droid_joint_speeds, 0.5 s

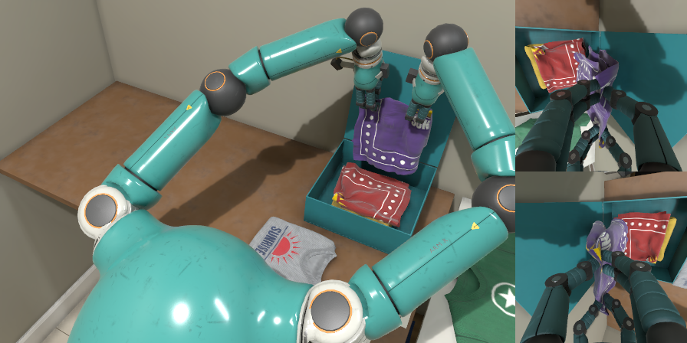R joints 143 70 -72 79 98 -96 -138, 627 -209 288, 40 11 -91, -92 0 -40, 0, tips 0 -10 145, 12 5 147, -12 8 146. L joints 154 20 -78 40 -84 92 53, 626 -107 284, 40 -11 -91, 92 0 40, 0, tips 0 11 145, 12 -5 147, -12 -5 146. Torso joints 308. Base. Camera -302 -306 897, 65 35 -68, 48 -88 0

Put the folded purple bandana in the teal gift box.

[-0.06, 0.00, 0.00, -0.02, -0.05, 0.09, -0.05, 1.00, 0.000, 0.000, 0.000, 0.000, 0.000, 0.000, 0.000, 0.000, 0.000, -0.04, -0.04, -0.02, -0.07, -0.05, -0.09, -0.07, 1.00, 0.000, 0.000, 0.000, 0.000, 0.000, 0.000, 0.000, 0.000, 0.000, 0.000, 0.000, 0.000, 0.000]
